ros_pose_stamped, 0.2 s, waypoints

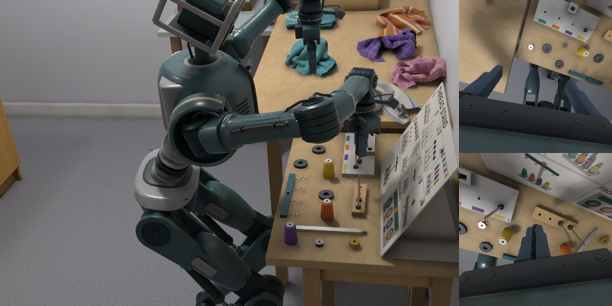R 438 -80 124, 0 0 -100, 46 -89 0, 4. L 319 180 279, 1 0 -100, 0 -100 0, 110. Base. Camera 290 -1539 1021, -12 85 -52, 99 8 -9
right_pose: {position: {x: 0.4379, y: -0.0795, z: 0.1236}, orientation: {x: 0.972, y: 0.236, z: -0.001, w: 0.002}}
right_gripper: {position: 0.0038}
left_pose: {position: {x: 0.3192, y: 0.1799, z: 0.2786}, orientation: {x: -1.000, y: 0.000, z: -0.004, w: 0.002}}
left_gripper: {position: 0.1100}
base: {forward: 0.0000, left: 0.0000, turn_left: 0.000}

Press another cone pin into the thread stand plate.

right_pose: {position: {x: 0.4411, y: 0.0010, z: 0.1636}, orientation: {x: 0.972, y: 0.236, z: 0.001, w: 0.001}}
right_gripper: {position: 0.0000}
left_pose: {position: {x: 0.3200, y: 0.1790, z: 0.2780}, orientation: {x: -1.000, y: 0.000, z: 0.001, w: 0.000}}
base: {forward: -0.0002, left: -0.0002, turn_left: 0.000}
